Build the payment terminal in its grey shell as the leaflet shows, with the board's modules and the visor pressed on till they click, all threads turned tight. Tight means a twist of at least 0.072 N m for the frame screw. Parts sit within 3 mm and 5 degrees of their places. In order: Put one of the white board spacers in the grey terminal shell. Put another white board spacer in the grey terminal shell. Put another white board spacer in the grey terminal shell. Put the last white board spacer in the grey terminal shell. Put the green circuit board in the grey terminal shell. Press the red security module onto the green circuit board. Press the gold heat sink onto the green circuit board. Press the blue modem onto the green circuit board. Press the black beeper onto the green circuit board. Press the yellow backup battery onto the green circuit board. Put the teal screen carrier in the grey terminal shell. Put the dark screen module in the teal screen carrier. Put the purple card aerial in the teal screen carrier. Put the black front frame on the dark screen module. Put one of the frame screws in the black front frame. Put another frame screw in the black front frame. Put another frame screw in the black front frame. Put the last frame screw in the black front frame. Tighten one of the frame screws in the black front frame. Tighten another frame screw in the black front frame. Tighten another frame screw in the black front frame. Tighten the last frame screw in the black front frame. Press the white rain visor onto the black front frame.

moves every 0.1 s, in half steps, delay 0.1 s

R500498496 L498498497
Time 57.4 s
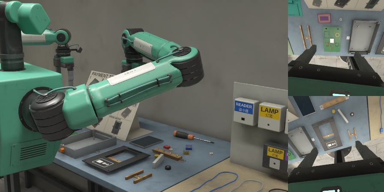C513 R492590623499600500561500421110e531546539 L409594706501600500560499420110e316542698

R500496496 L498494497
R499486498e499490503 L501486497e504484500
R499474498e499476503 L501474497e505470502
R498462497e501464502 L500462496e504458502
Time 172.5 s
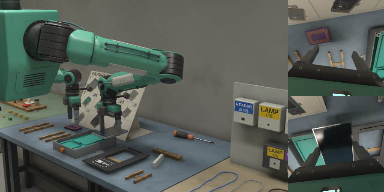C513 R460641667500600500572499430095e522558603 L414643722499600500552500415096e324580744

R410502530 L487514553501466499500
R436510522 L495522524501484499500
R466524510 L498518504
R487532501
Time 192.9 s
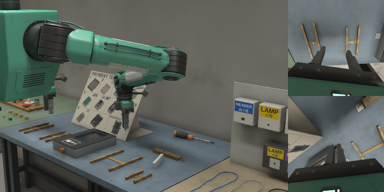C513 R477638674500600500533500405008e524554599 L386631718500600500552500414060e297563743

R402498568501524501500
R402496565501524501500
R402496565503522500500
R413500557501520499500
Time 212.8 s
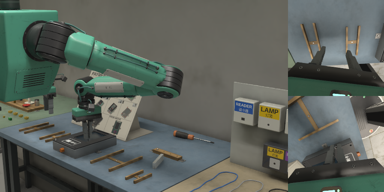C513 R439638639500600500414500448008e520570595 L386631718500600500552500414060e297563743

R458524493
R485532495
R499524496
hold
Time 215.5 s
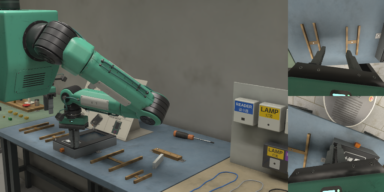C513 R429647638500600500406500534008e508592590 L385631718500600500552500414060e297563743

R502500496501624501500e460554449
R502500496501616501510
R502500496500572500509
R502500496500528500500
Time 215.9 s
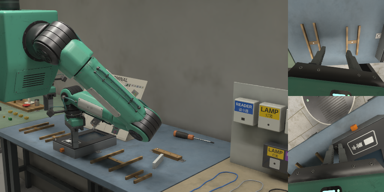C513 R429647638500600500462500592018e501603580 L385631718500600500552500414060e297563743

hold
R500496500
R504480499500496500500e519478518
R516468502500490500505e537458525
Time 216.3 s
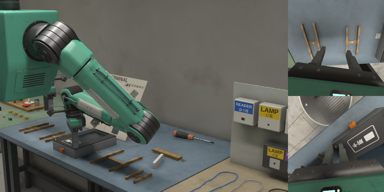C513 R429646638500600500467500594017e499605578 L386631718500600500552500414060e297563743

R551474507500474500500e556438507
R585490511500458500500e564426481
R610496515500446500500
R621496518500438500500
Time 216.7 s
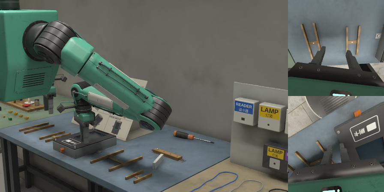C513 R442643640500600500446500584022e509593579 L386631718500600500552500414060e297563743

R624498518500436500500
R623498519500436500500
R625498519500436500500
R623496519500436500500
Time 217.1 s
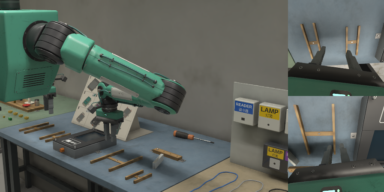C513 R468643645500600500414500552022e520577570 L386631718500600500552500414060e297563743

R624496518500436500500e522442477
R625498519501434499500
R625498519501434499500
R618500518500438500500
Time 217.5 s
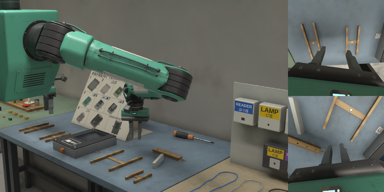C513 R494643649500600500400500508022e525565565 L386631718500600500552500414060e297563743

R599506514499448499500
R576516511500460497500
R539532507501476499500
R516538502
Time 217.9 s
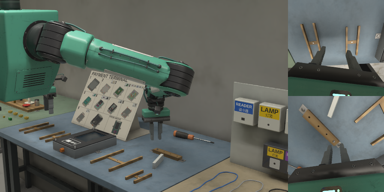C513 R514645652500600500403500474022e526560564 L386631718500600500552500414060e297563743

R500528497
hold
hold
hold
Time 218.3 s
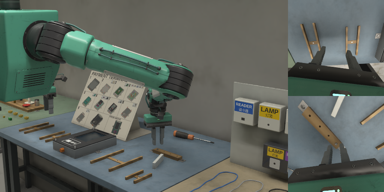C513 R515650652500600500404500472022e526563565 L386631718500600500552500414060e297563743

R497512500
R497526500
R499530499
R499522499
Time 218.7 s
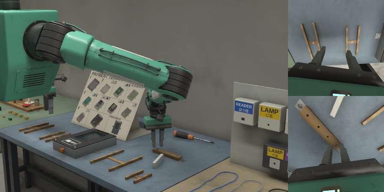C513 R514654653500600500404500472022e525564566 L386631718500600500552500414060e297563743

R499512499
R499502499500500500500
hold
hold
R499498499500500500478
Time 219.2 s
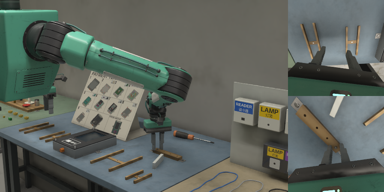C513 R514656652500600500404500472022e525565567 L386631718500600500552500414060e297563743

hold
hold
hold
R499484499 L503500483500494500460
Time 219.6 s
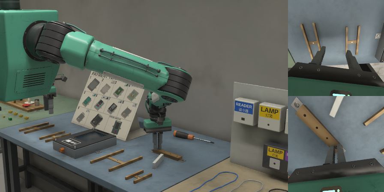C513 R514656653500600500404500472008e525565567 L386631718500600500552500414060e297563743

R497458500 L513504458500484500460
R483438505e510472502 L525508427500472500461
R458432517 L534510399501460499500
R430446530 L537512385501454499500
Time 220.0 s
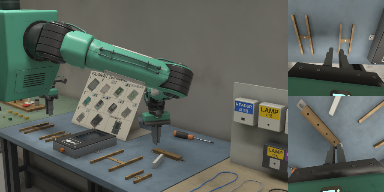C513 R512647654500600500404500472008e526562566 L389632707500600500564500423017e302569743

R404466544 L540514382500450500500
R391482551 L540514380500450500500
R387488552 L539514381500452500500e602602448
R387486552 L537514385501454499500e597588442
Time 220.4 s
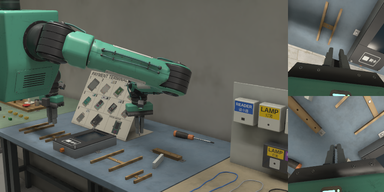C513 R492640663500600500404500472008e526563577 L398635682499600500587501450017e321590737

R385486550 L534512399501458499500e595558458
R398492546 L525516427500470500500e577520485
R415500539 L512526461500484500500e542502501
R447512525 L503524486499492499500e510498502
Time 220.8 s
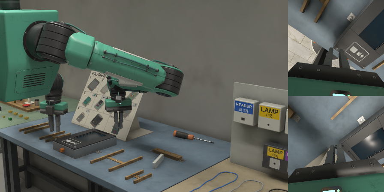C513 R470638673500600500404500472008e521568595 L405639664499600501597501474017e341603729

R473528512 L499512496
R490528501 L497502497
R500516497
hold
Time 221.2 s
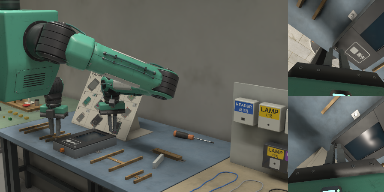C513 R465643676500600500404500472008e517572601 L405642663500600500597500476017e342603729

hold
hold
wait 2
R499498499 L500500500
hold
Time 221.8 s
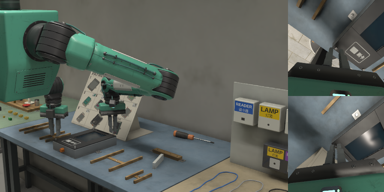C513 R465644676500600500404500472008e517572601 L405642663500600500597500476017e342603729

hold
L499498499
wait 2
R499500499
R500502500
R500506500
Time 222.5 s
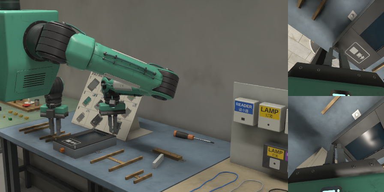C513 R465644676500600500404500472008e517572601 L405642663500600500597500476017e342603729

R499508499
R499508499
R499508499
R499508499
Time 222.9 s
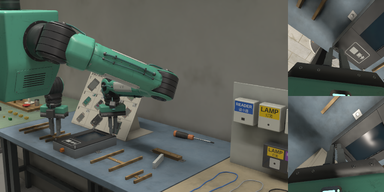C513 R465646676500600500404500472008e517573601 L405642663500600500597500476017e342603729

R499508499
R499508499
R499506499
R499496499
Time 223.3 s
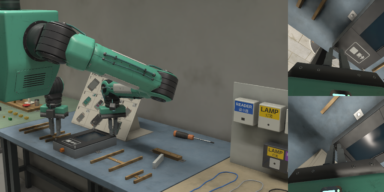C513 R465647676500600500404500472008e517574601 L405642663500600500597500476017e342603729

hold
hold
R499496499
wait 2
R499496499500546500500 L499510499
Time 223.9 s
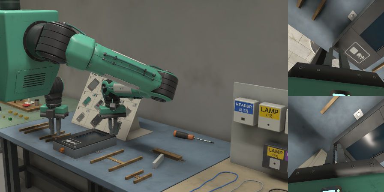C513 R465647676500600500404500472007e517574600 L405642663500600500597500476017e342603729

R499496499500592500500 L499522499
R499498499500614500500 L499526499
R499500499501616499500 L499520499
R499500499501616499500
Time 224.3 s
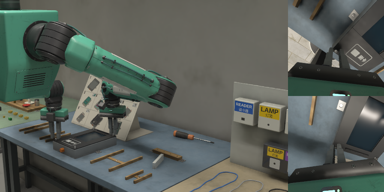C513 R465647676500600500406500535007e515579598 L405646663500600500597500476017e340604728

R499498499503614500500 L499502499
R499498499501616501500
R499500499500616500500
R499500499500616500500
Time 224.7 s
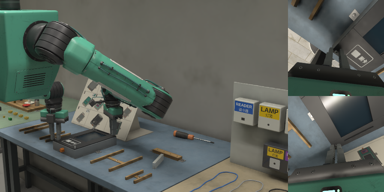C513 R465647676500600500463500593007e510588595 L405647663500600500597500476017e340604728

R497498497500616500500e475536491
R499498499500616500500
R499498499501600499510 L499498499500508500483
R499500499501520499500 L499500499500548500500
